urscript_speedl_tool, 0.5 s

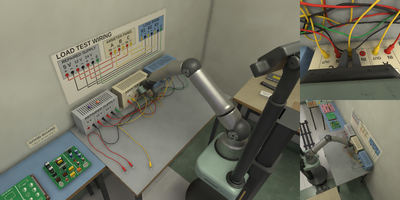R -73 1009 1175, -37 87 34, -68 0 -73, 11. Base. Camera 1868, -1 67 74, 100 1 0

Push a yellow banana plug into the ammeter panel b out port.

speedl(in_tool([-0.010, 0.000, 0.005, 0.00, 0.00, 0.00]), a=5)
rq_move(255)
set_base([0.000, 0.000, 0.000])
